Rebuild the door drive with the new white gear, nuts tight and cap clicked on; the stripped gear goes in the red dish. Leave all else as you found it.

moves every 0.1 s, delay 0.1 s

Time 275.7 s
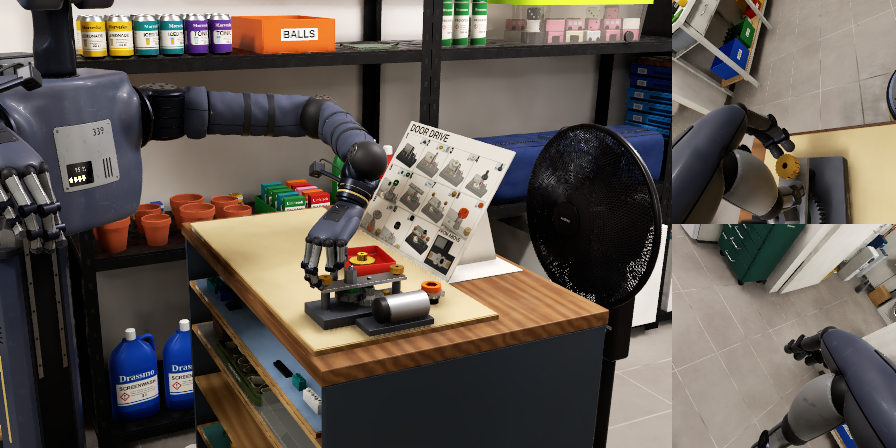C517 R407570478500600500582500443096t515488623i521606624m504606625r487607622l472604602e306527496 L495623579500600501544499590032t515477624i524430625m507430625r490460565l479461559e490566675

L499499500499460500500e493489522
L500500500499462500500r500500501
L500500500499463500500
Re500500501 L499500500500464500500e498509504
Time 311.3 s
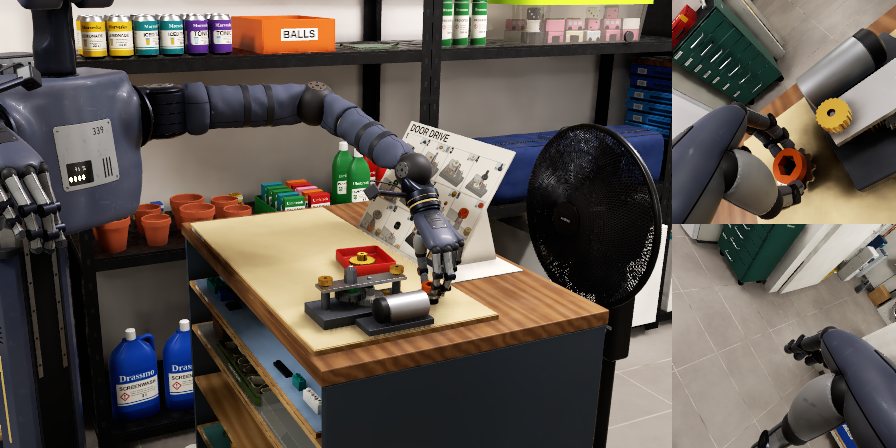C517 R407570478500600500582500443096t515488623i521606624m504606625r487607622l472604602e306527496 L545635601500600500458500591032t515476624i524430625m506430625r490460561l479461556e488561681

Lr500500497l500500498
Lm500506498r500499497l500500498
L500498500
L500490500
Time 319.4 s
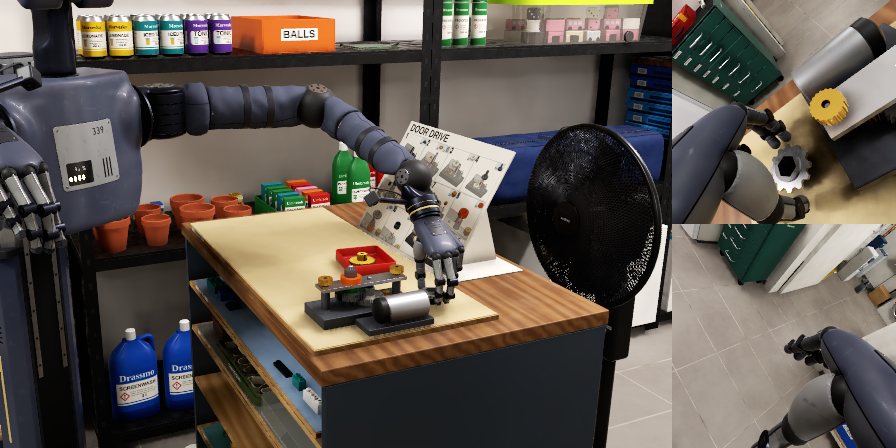C517 R407570478500600500582500443096t515488623i521606624m504606625r487607622l472604602e306527496 L545638601501600500458500591055t515488624i524418625m507417626r490460566l478461559e488562680

Lt500489500i500511500m500512500
Lt501498499i499500499m500499499l501500500
Lt501492498i499501499m499500498r500500497l501500498
Lt502487498i499503499m499502498
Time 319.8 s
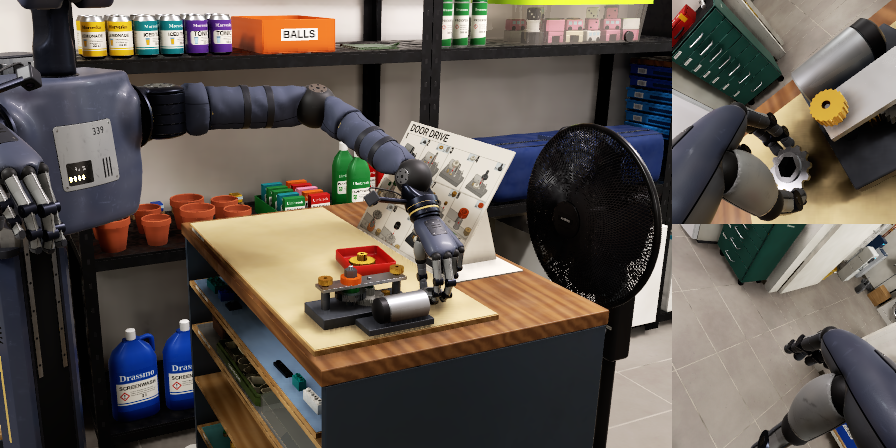C517 R407570478500600500582500443096t515488623i521606624m504606625r487607622l472604602e306527496 L545638601501600500458500591045t515484625i524424625m507424626r490460566l479461559e488562680

Lt501489499m500504499r500500497l501500497
Lt501488498i499508499m500507498r500500497
Li499509499m500508499r500500497l500500498
Lr500500497l500500498
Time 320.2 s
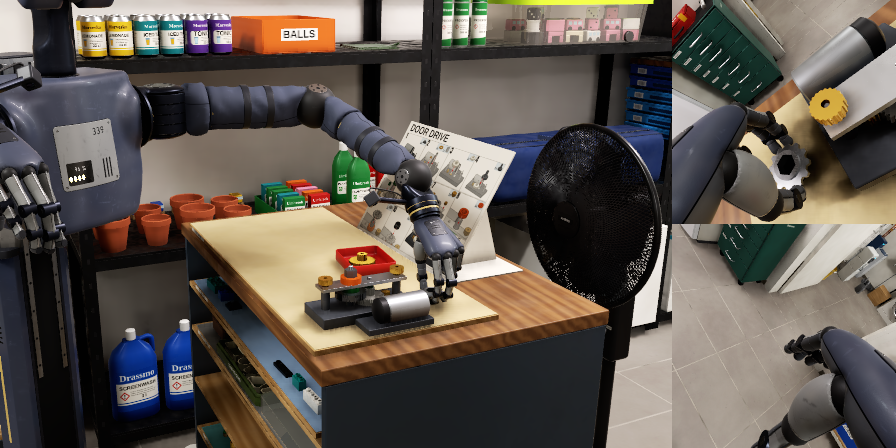C517 R407570478500600500582500443096t515488623i521606624m504606625r487607622l472604602e306527496 L545638601500600500458500591043t515481624i524423625m506424625r490460562l479461556e488562680

L500498500m500506499r500500497l500500498
L500490500
L499481500t500486498i499507499r500499498l500499498
L499474500
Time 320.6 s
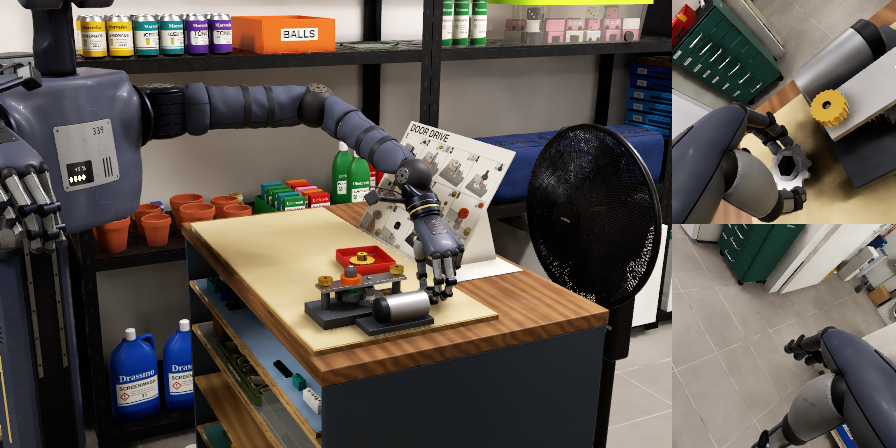C517 R407570478500600500582500443096t515488623i521606624m504606625r487607622l472604602e306527496 L545635601500600500458500591043t515482624i524424625m506425625r490460559l479460553e488561681

L499470500
L495467497r499499499l500499499
L488468494e496485507
L470473487e496483507
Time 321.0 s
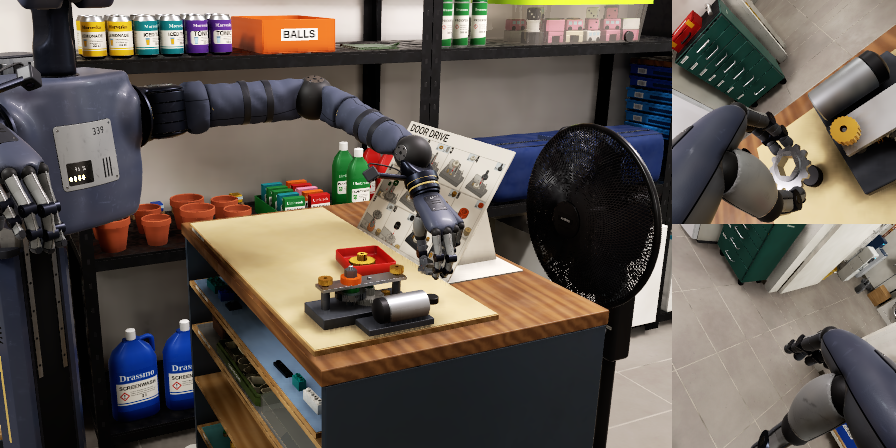C517 R407570478500600500582500443096t515488623i521606624m504606625r487607622l472604602e306527496 L544622600501600500458500591043t514482624i523424625m506424625r490459557l478459552e487556684

L453480480t501487498i500507499r500499499l500499499e495485508
L444485476e496489506
L443488475e498489501
L447490477e500489496
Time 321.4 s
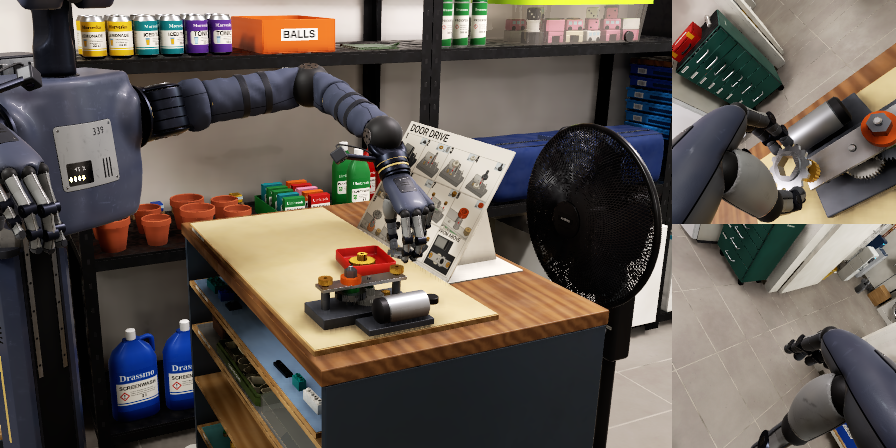C517 R406570478500600500582500443096t515488623i521606624m504606625r487607622l472604602e306526496 L524614592501600500458500591043t514482624i524424625m506424625r490458556l478458551e485550687

L454493480
L470502487
L484510493500501501500
L494509498
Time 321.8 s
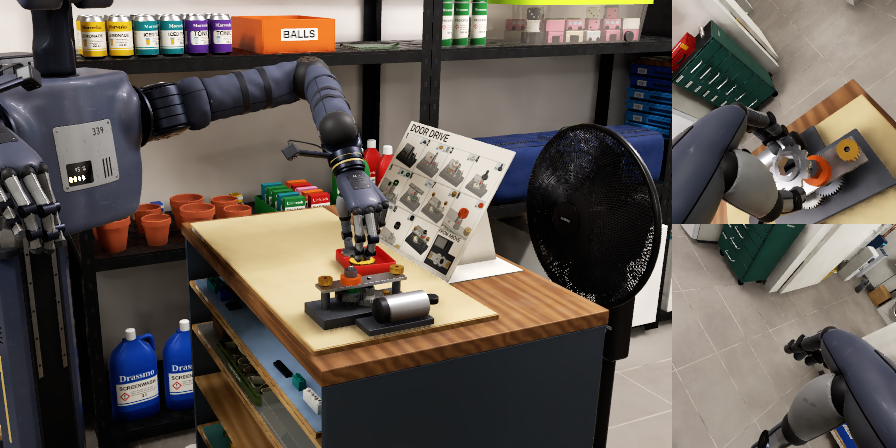C517 R406570478500600500582500443096t515488623i521606624m504606625r487607622l472604602e306527496 L507613584501600500458500591043t514482624i524424625m506424625r490458556l478458551e486548684

hold
hold
hold
L500500500
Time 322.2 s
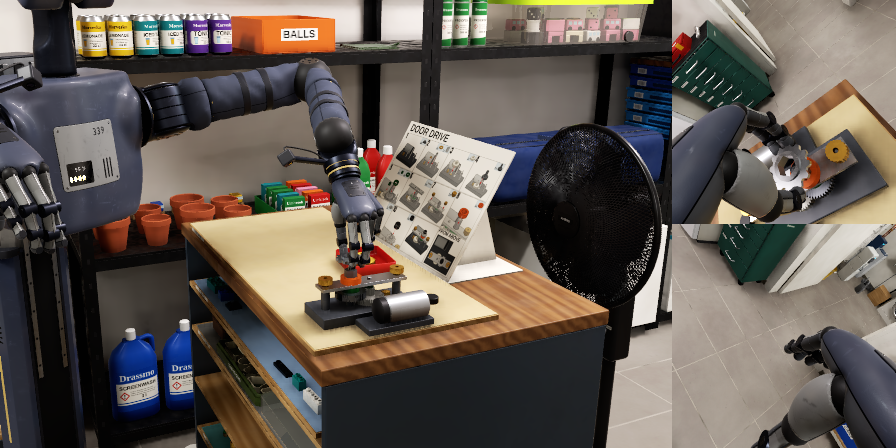C517 R407570478500600500582500443096t515488623i521606624m504606625r487607622l472604602e306527496 L506615584500600500459500591043t514482624i524424625m506424625r490458556l478458551e486549684

L500502500
L501504500
L500505500
L500505500
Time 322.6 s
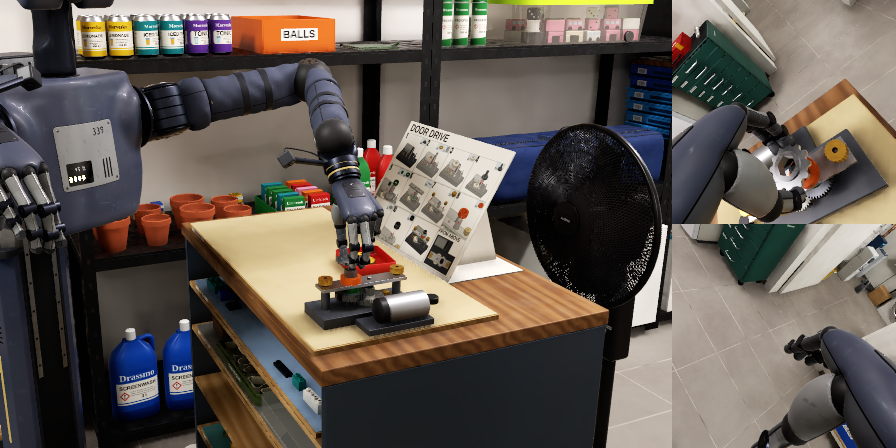C517 R407570478500600500582500443096t515488623i521606624m504606625r487607622l472604602e306527496 L507616584500600500459500591043t514482624i524424625m506424625r490458556l478458551e486549684

L499505500
L500505500
L500505500
L500505500
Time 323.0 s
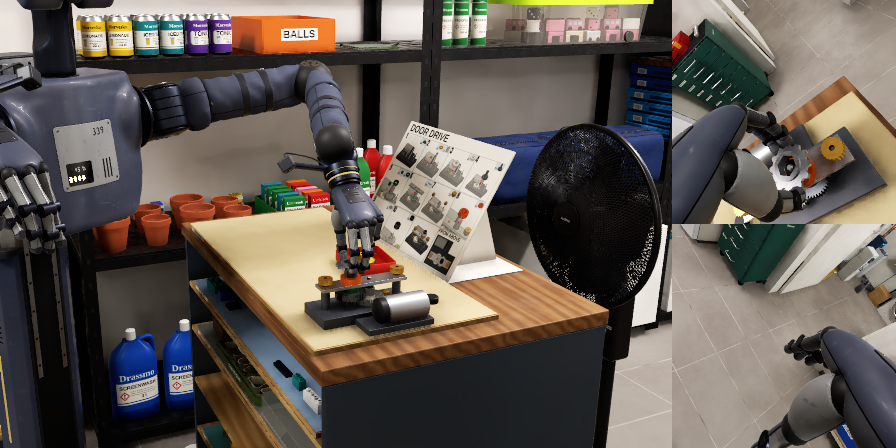C517 R407570478500600500582500443096t515488623i521606624m504606625r487607622l472604602e306527496 L506618584500600500459500591043t514482624i524424625m506424625r490458556l478458551e486550683

L500505500
L500505500
L500504500
L500504500
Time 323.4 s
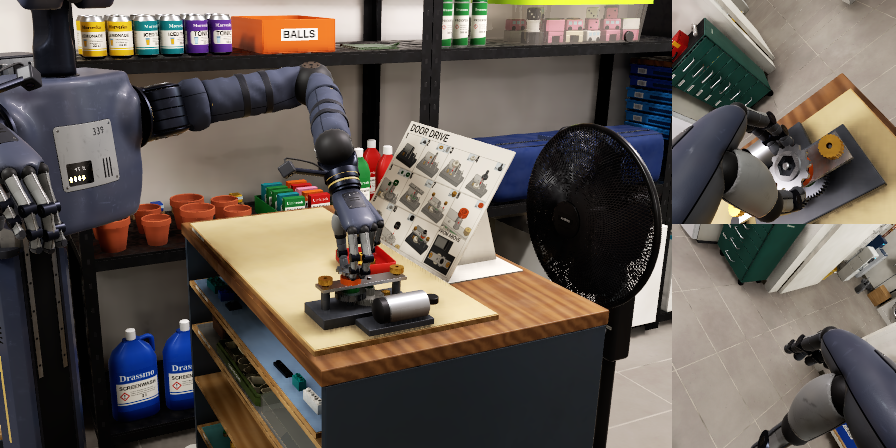C517 R407570478500600500582500443096t515488623i521606624m504606625r487607622l472604602e306527496 L506621584500600500459500591043t514482624i524424625m506424625r490458556l478458551e487551683

hold
hold
hold
L500500500t501493499i499504499m500503499
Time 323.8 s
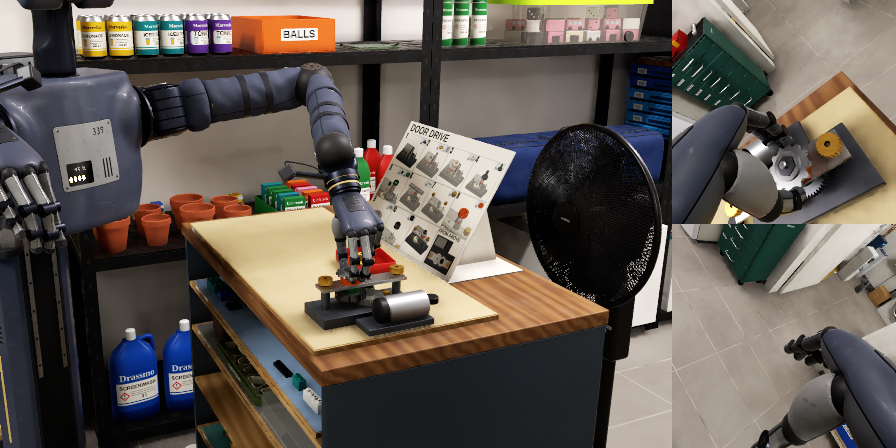C517 R407570478500600500582500443096t515488623i521606624m504606625r487607622l472604602e306527496 L506622584500600500459500591043t514482624i524424625m506424625r490458556l478458551e487551683

Lt500501500i500501500m500501500
Lt500502500i500498500m500499500
Lt500502500i500497500m500497500
Lt500503500i500496500m500496500
Lt500507500i500493500m500492500r500501502l500501501
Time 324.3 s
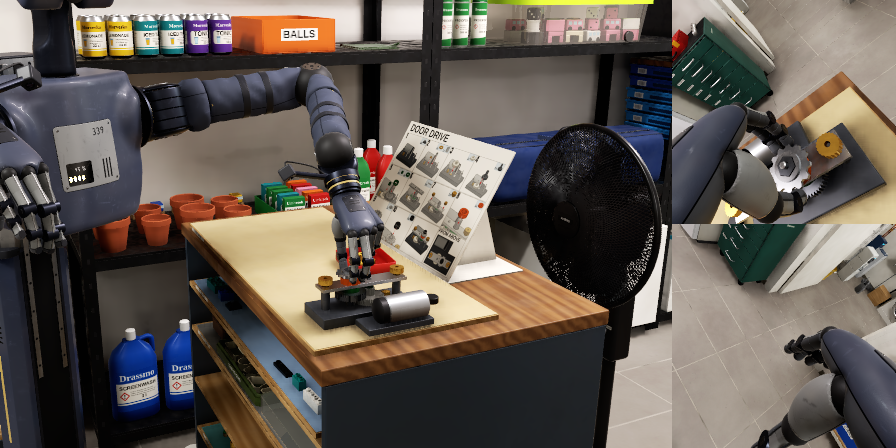C517 R407570478500600500582500443096t515488623i521606624m504606625r487607622l472604602e306527496 L506622584500600500459500591048t514485624i524422625m506422625r490458556l478458551e487551683

Li500494500r500503503l501502504
Lt501504500r500501506l500501503
Lr500500504l501502505
Lr500500503l500500503
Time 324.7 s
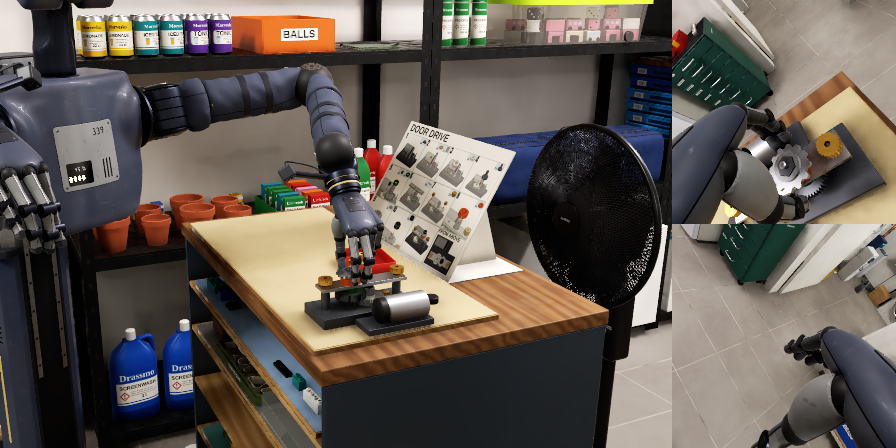C517 R407570478500600500582500443096t515488623i521606624m504606625r487607622l472604602e306527496 L506622584500600500459500591061t515491624i524416625m506415625r490460561l478459554e487551683

L500495500r500500502l500500503
L500486500r500500502l500500502
L501478501r500500502e497490504
L503473503r500500502e496489505
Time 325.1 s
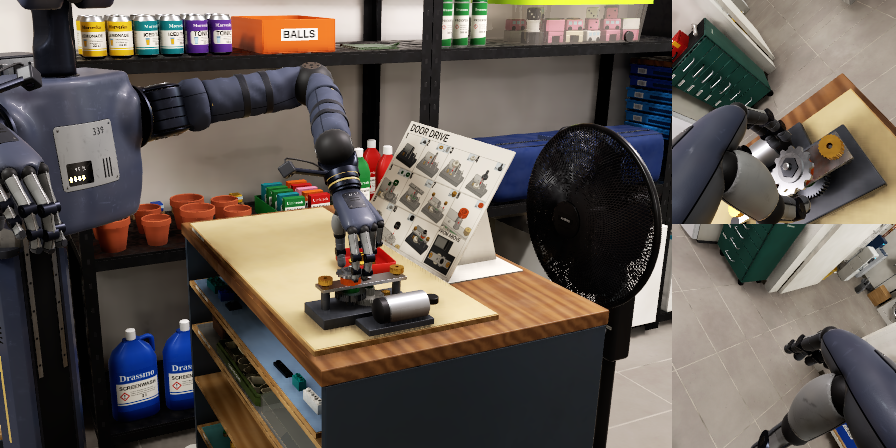C517 R407570478500600500582500443096t515488623i521606624m504606625r487607622l472604602e306527496 L507618584500600500459500591061t515492624i524415625m506415625r490460564l478460558e486549684

L515480507t500495500i500505500m500505500r500500502l501501501e496494507
L534495515e497503508
L549508521t500495500i500505500m500505500e499508505
L556512524500499500500t500496500i500505500m500505500e501509501
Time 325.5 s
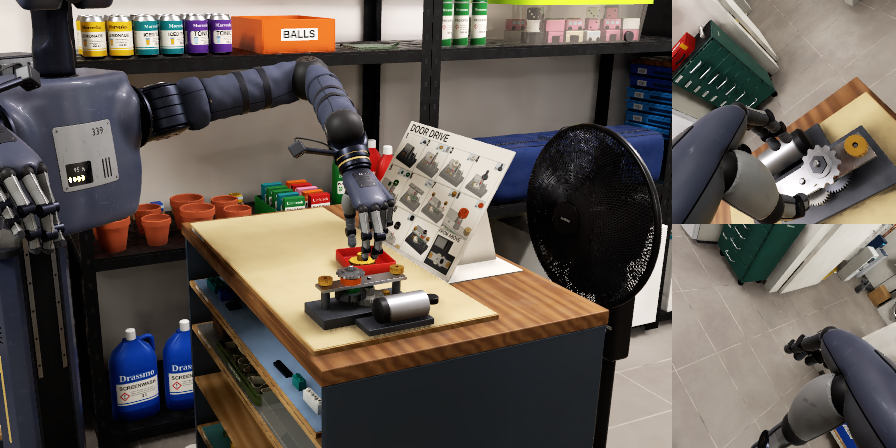C517 R406570478500600500582500443096t515488623i521606624m504606625r487607622l472604602e306527496 L516612589500600500459500591053t515488624i524420625m506419625r490460566l479461559e485549686

L556512524t500496500m500505500e503511497
L552511522t500496500e504510494
L542513518i499502500e505509491
L528516512t500493499i499504500m500504499r500500498l500499498
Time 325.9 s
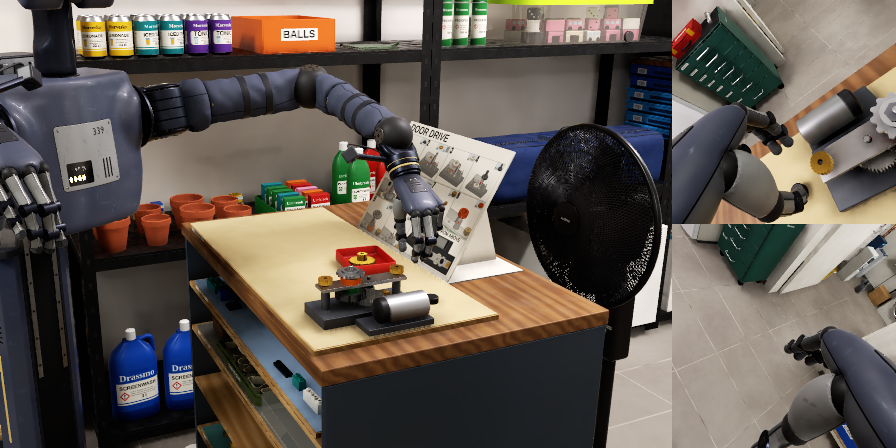C517 R407570478500600500582500443096t515488623i521606624m504606625r487607622l472604602e306527496 L540617598500600500458500591044t515483624i524424625m506425625r490460566l479461559e487554684

L515519507t500499500i500501500m500501500r499500500l500499500
L506518503i500499500m500499500r500500501l500500501
L501513500r500500501
hold
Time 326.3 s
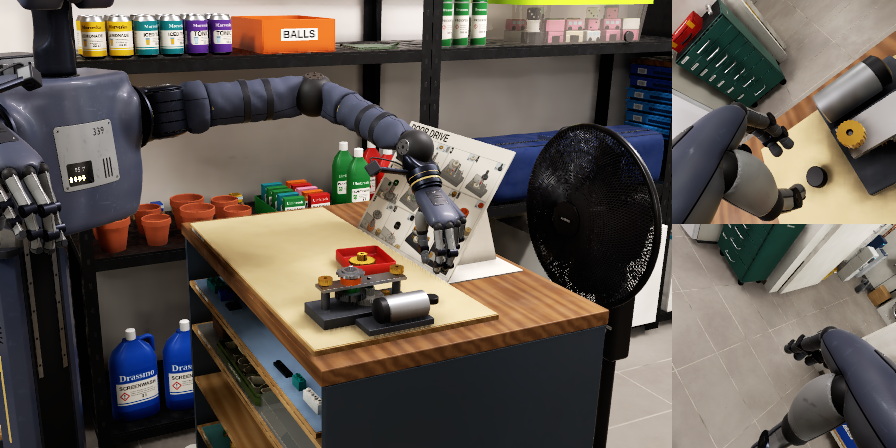C517 R407570478500600500582500443096t515488623i521606624m504606625r487607622l472604602e306527496 L546625601500600500458500591041t515481624i524425625m506425625r490460566l479461560e488557682

L499501500
hold
L500500500
L500505500
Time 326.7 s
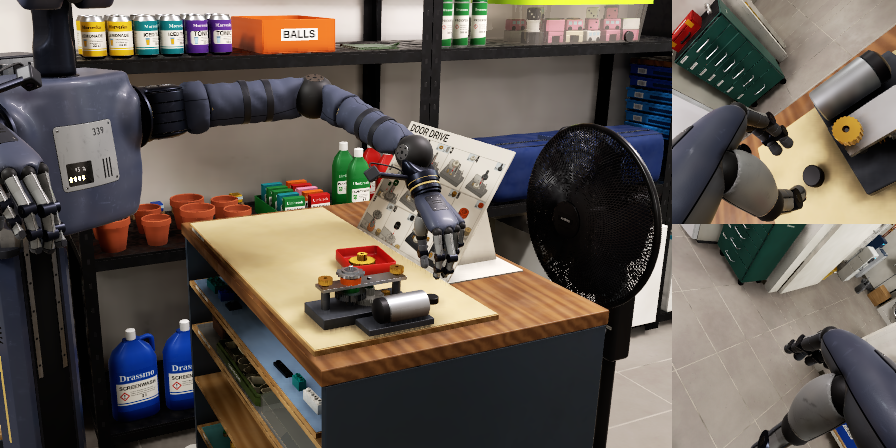C517 R407570478500600500582500443096t515488623i521606624m504606625r487607622l472604602e306527496 L545626601500600500458500591042t515481624i523425625m506425625r490460566l479461560e488557682

L499513500500499501500
L499520500
L500524500
L500524500
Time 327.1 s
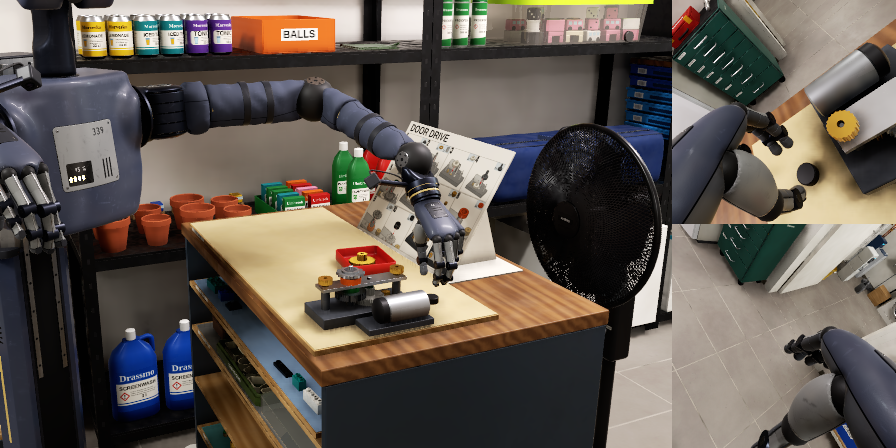C517 R407570478500600500582500443096t515488623i521606624m504606625r487607622l472604602e306527496 L545632601500600500457500590042t515481624i523425625m506425625r490460566l479461560e488561681

L500522500
L500515500
L500507500
L500501500e500499500
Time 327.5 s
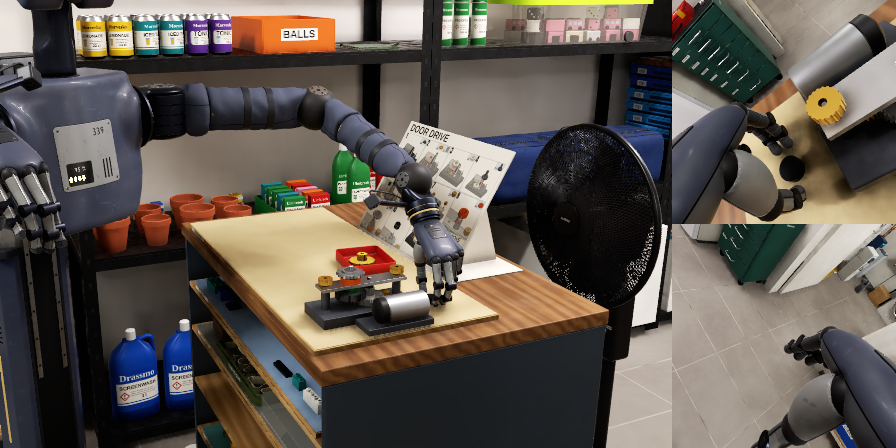C517 R407570478500600500582500443096t515488623i521606624m504606625r487607622l472604602e306527496 L545640601499600500457500590042t515481624i523425625m506425625r490460566l479461560e489564679

Le500498500
Lt500491500i500508500m500508500
Lt500488500i500512500m500512500
Lt500488500i500512500m500512500
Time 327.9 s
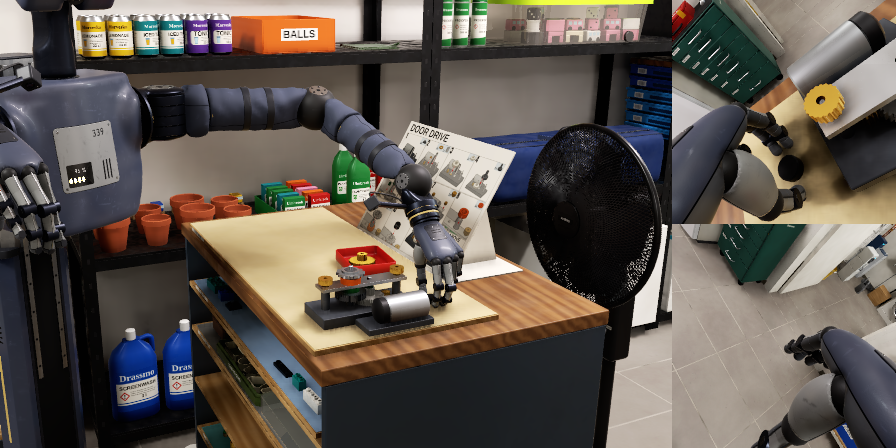C517 R407570478500600500582500443096t515488623i521606624m504606625r487607622l472604602e306527496 L545640601500600500457500590032t515477624i524429625m506429625r490460566l479461560e489563679

Lt500493498i500503499m500503499r500500499l500500499
Lt501485495i499505498m500505497r500500497l500500497
Lt502479493i499508497m500509496l501500497
Lt502481494i499509497r500500497
